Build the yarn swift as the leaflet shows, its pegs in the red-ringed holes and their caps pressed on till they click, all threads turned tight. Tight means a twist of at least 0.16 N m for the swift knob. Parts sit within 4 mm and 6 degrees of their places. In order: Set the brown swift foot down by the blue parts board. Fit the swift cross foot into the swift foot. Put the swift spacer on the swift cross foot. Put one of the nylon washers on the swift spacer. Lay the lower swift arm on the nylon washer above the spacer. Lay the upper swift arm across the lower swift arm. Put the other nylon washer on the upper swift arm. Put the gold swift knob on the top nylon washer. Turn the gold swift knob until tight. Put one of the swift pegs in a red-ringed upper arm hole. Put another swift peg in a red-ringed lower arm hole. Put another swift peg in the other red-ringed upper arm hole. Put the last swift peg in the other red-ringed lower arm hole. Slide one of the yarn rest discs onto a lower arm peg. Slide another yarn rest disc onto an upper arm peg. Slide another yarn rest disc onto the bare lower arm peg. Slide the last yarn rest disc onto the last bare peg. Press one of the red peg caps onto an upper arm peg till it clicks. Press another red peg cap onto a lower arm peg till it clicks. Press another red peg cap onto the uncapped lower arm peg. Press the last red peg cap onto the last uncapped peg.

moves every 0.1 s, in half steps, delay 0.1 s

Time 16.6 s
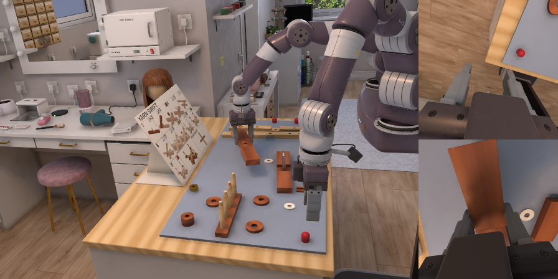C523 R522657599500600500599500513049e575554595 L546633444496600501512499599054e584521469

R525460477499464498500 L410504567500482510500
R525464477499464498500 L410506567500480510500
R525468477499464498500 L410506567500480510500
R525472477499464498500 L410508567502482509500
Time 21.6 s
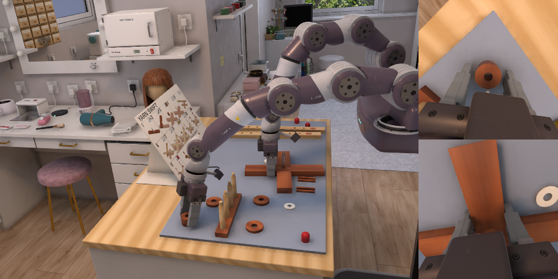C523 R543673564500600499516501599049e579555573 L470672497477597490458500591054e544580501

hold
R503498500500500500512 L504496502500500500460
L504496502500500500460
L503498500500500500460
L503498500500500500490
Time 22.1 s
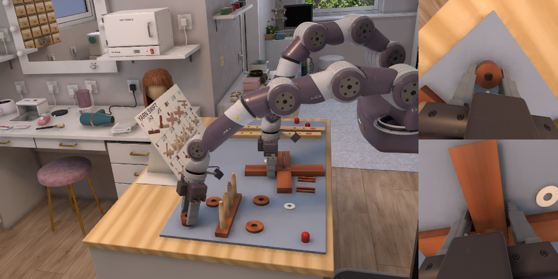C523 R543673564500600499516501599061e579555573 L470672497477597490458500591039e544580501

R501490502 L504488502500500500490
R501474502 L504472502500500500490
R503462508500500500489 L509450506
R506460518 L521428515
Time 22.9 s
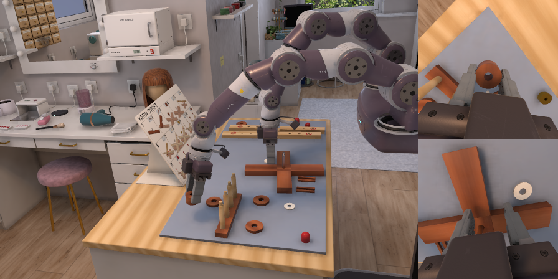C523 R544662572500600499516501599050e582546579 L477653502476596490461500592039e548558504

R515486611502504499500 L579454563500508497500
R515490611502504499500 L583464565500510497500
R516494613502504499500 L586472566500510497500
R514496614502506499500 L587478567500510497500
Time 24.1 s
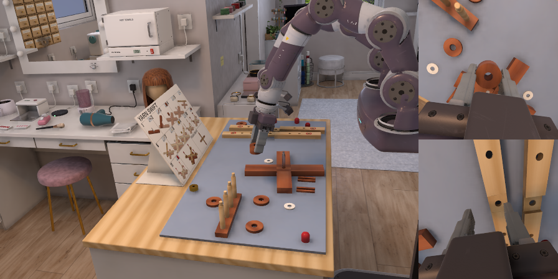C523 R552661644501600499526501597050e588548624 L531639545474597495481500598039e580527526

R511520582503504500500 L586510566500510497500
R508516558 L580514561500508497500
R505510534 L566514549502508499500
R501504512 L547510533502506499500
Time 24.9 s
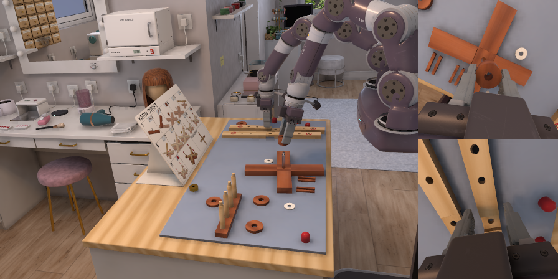C523 R554666664501600499528500596050e591557635 L555643564474597498491500600039e593528536

hold
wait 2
R501496494 L499500496
hold
hold
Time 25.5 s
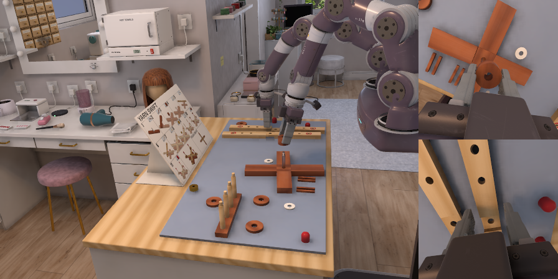C523 R554666663501600499528500596050e590557635 L555643564475597498492500600039e593528536

hold
L502512493
L502526489
L500530487
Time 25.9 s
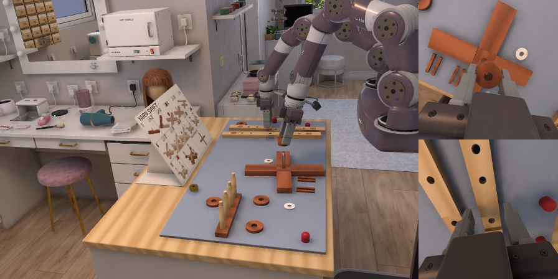C523 R554666663501600499528500596050e590557635 L555644564475597498492500600039e593529536

L500530490
L501530494
L502530499
L502536499
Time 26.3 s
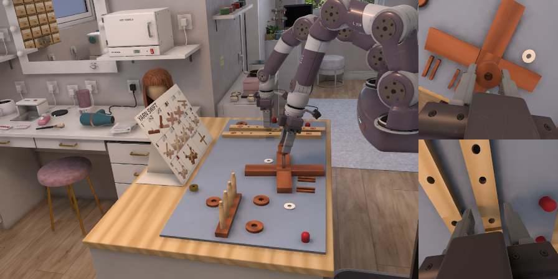C523 R554666663501600499528500596050e590557635 L555651562475597498492500600039e591534537

L503542498
L502544499
L502544499
L500532497
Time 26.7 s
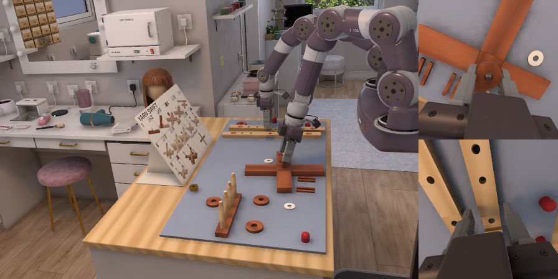C523 R554666663501600499528500596050e590557635 L555661562475597498491500600039e589542539

L500518497
L502506499
L503500498
hold
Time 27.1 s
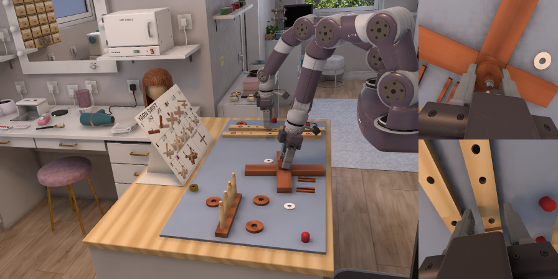C523 R554666663501600499528500596050e590557635 L555666562475597498492500600039e588547540

hold
L500500497500500500512
hold
hold
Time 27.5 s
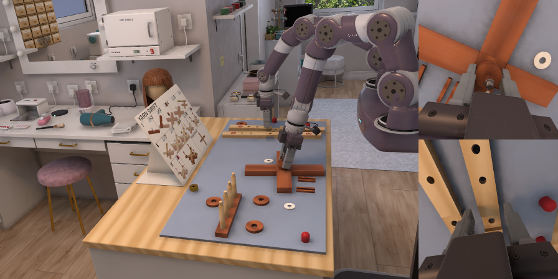C523 R554666663501600499528500596050e590557635 L555666562475597498492500600051e589547540

hold
Re502502499 L502494499e495494506
L502482499
L502466496
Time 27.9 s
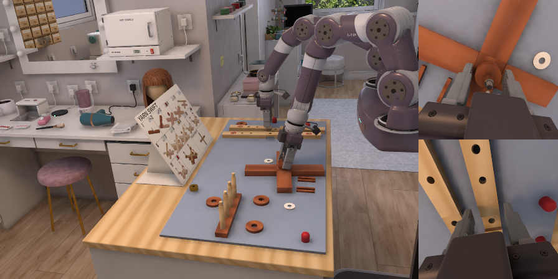C523 R554666663501600499528500596050e591557634 L555665562475597498492500600051e588546541

L502444493
L502426489500500497497
L500424473501502492500
L498436454499504486500
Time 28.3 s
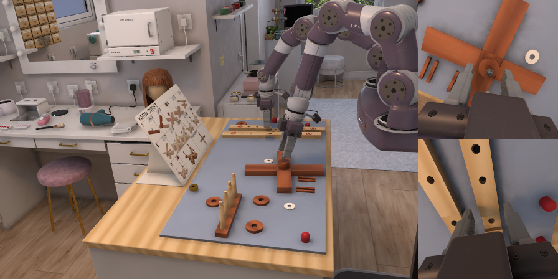C523 R554666663501600499528500596050e591557634 L555652561476597499492499600048e590536538

L497462435499506481500
L494488418499506478500
L493514406500508480500
L494532400500508483500
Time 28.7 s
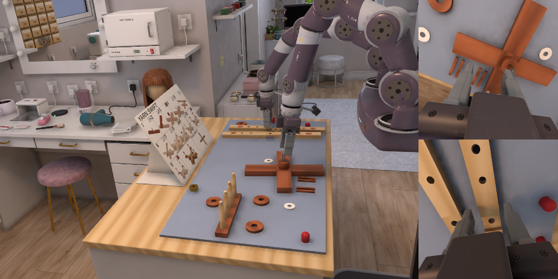C523 R554666663501600499528500596050e591557634 L554646546489599500497500600048e584525530

L492542402499508486500
L492548404499508488500
L493554406498508494500
L492558409498508497500
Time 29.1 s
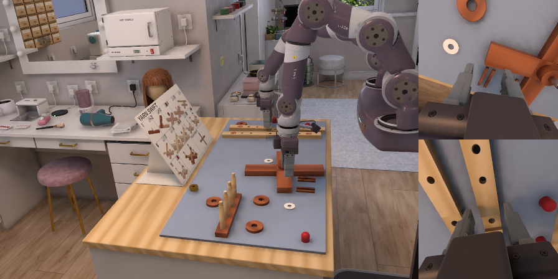C523 R554666663501600499528500596050e591557634 L551655526499600501503499600048e570529520

L491556417499506498500
L493550426499506498500
L496538444
L495526464500502500500
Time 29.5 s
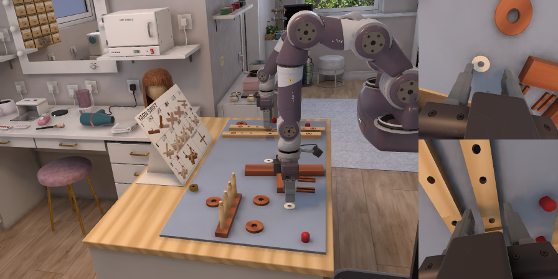C523 R554666663501600500528500596050e591557634 L550667510501600500508500600048e560539509

L497512482
hold
hold
L502498499
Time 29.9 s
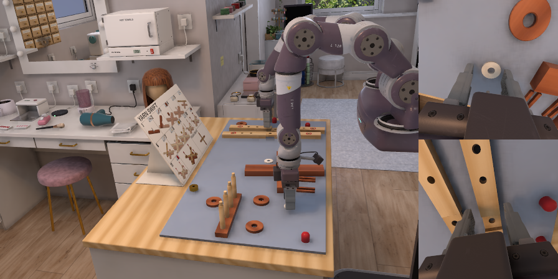C523 R554666663501600499528500596050e591557634 L549670506501600500509500600048e557543505

hold
L502500499
L504506505
L504514509
L505516506
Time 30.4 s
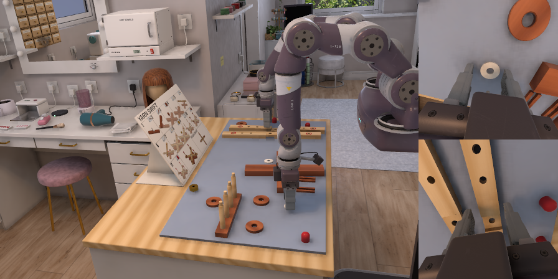C523 R554666663501600500528500596050e591557634 L549671507501600500509500600048e557543506

L504514502
L502508499
hold
hold
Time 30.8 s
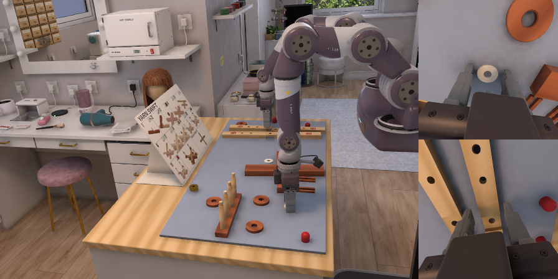C523 R554666663501600499528500596050e591557634 L550673508501600500509500600048e556546507

L502498499500500500460
L502498499500500500460
L502498499500500500460
L502498499500500500490
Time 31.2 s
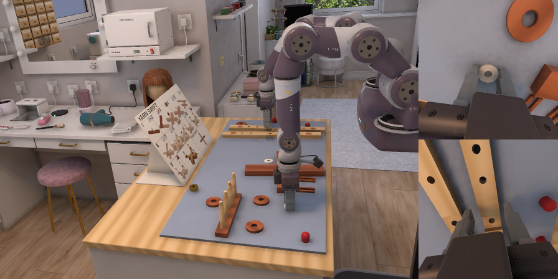C523 R554666663501600499528500596050e591557634 L550673508502600500509500600032e556546507

L503496500500500500490
L507484502500502500490
L514468509500504500500
L530456530500514500500
L545452551500524500500
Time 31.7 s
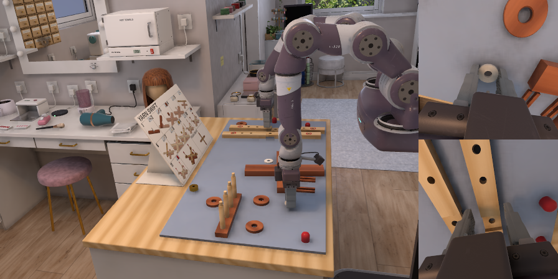C523 R554666663501600500528500596050e591557634 L551670509501600500510500599032e558543508

L551452566500532500500
L550454575500536500500
L541458579499538498500
L532462581499538498500
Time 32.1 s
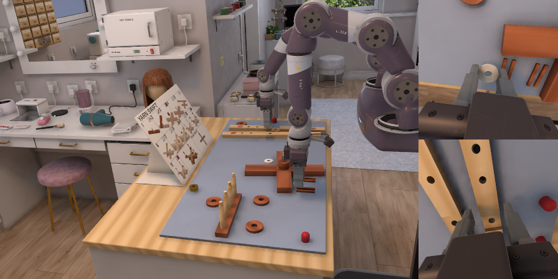C523 R554666663501600499528500596050e591557634 L561659523501600500532500595032e568533519

L518464581502540499500
L506464585502540499500
L491464586502538499500
L479464585502538499500
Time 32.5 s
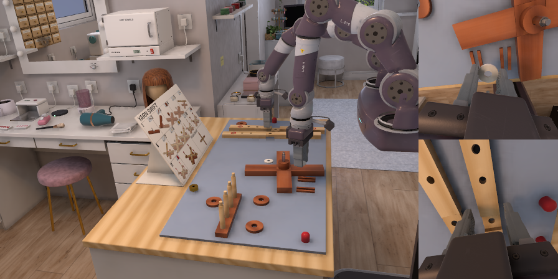C523 R554666663501600499528500596050e591557634 L565651540501600499558501582032e578526530

L469466583502536499500
L465468573503532500500
L469474555501524502500
L477482537500516500500
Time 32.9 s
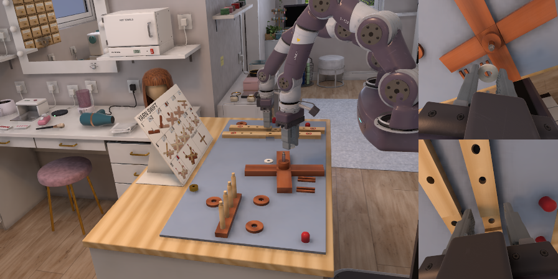C523 R554666663501600499528500596050e591557634 L559644558501600499577500563032e582525536

L487490517
hold
L500498497501500502500
hold
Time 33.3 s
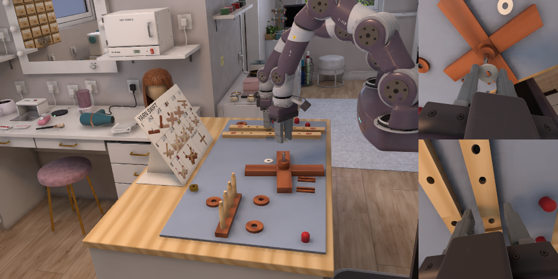C523 R554666663501600499528500596050e591557634 L555642564501600499582500558032e582526538

R502500499 L503502498
R500508500 L502516496
R496516501 L500530493
R497522500 L497540492500498500500
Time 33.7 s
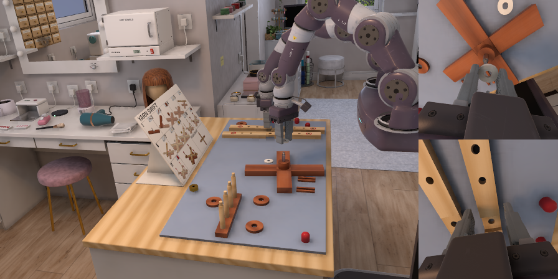C523 R554667663501600499528500596050e590558635 L555644563501600499582500558032e581527538

R499524498 L497544492
R502520499 L499538496
R503512498501500502500 L502532496
L503532498500500500500
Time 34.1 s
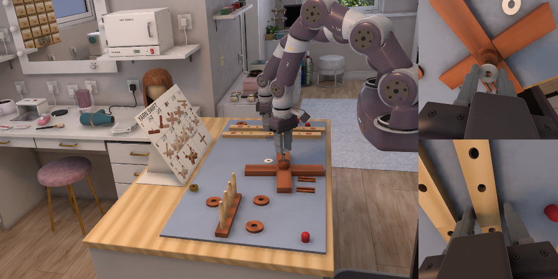C523 R553672664501600499528500596050e589563635 L555653562501600499581500558032e577533541

R500498497 L502534499
L502530499
L500522497
hold
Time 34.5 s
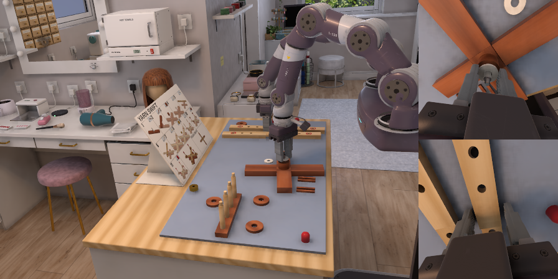C523 R553673664501600500528500596050e589563635 L555660562502600498581500558032e575539543

hold
hold
R502498499500500500460 L503500498500500500513
R502498499500500500460
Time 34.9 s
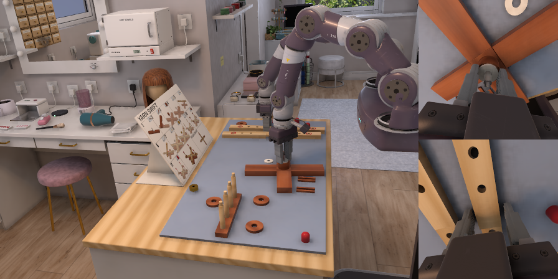C523 R553673664501600500528500596050e589563635 L555661562501600498581500558032e574540544

R500498497500500500460
R502498496500500500490
R502488496500500500490 L500488497
R502472496500502500490 L500472497
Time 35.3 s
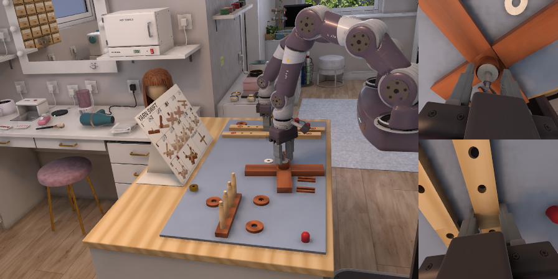C523 R553673664501600500528500596035e589563635 L555662562501600498581500558045e574540544

R503450483500508500500 L498456497
R506432461500516500500 L492446496501500502500
R508430437500524500500 L474448489504500502500
R508440420500532500500 L444458484509500506500
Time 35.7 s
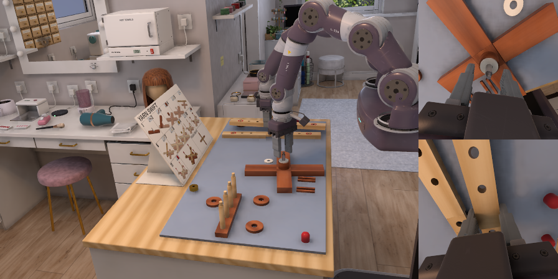C523 R553664660500600500534500594035e591554632 L554653562501600499581500558045e577534541

R507454412499536498500 L417474479512500509500
R509466411498538497500 L401488476513500510500
R509474411499538498500 L394496474514500512500
R511478410499536498500 L393502472514500512500
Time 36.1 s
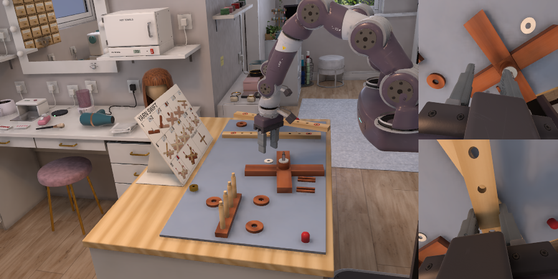C523 R555654643500600501558499581035e592541621 L537647559496600507581499558045e572532533

R511482410497536500500 L393508472517500513500
R511486410497538500500 L394514474517500513500
R509486411497538500500 L392518475515500514500
R511488410497536500500 L392520475515500514500
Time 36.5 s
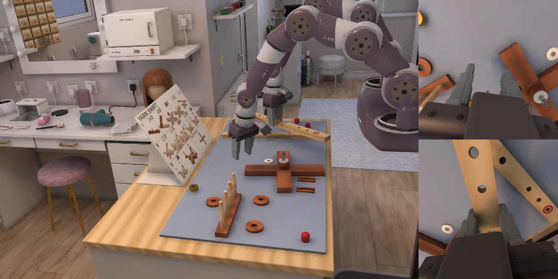C523 R557650624500600501579499561035e593534610 L514649553488598519581499558045e561539525

R511490410499536498500 L394522474515500514500
R511492410499538498500 L395526473515500514500
R512492412497538500500 L401528476514500512500
R511492410497536500500 L407528479514500512500
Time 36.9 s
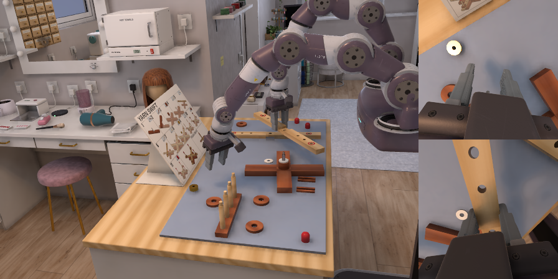C523 R558648605501600501593499536035e594531598 L490654548481594529582499558045e551553517

R510494413497536500500 L427526482513500510500
R510496413497538500500 L448522486509500508500
R511494414497536500500 L471512494
R511494420497534500500 L490504500502498503500
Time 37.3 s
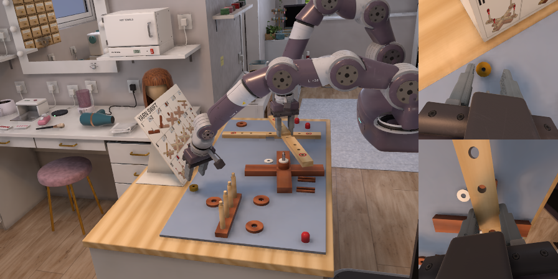C523 R560648586501600501600499507035e595529587 L473660544476590537582499557045e545570512

R509496434498528501500
R507496452498520501500
R504496472497512500500
R502498489
